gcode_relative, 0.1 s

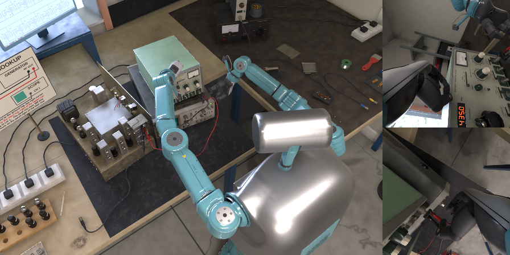R 621 -148 201, 24 92 -31, -12 -29 -95, 15, tips 17 26 106, 17 68 107, 7 43 74. L 740 -24 338, 61 -10 -79, -29 89 -34, 0, tips 17 -40 105, 19 -51 107, 6 -43 69. Base. Camera -236 508 1389, 51 -32 -80, -58 -81 -5

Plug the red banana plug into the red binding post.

T1 G91 G1 X-15.8 Y-6.1 Z4.1 A-1.1 B-1.7 C1.6 S15.1
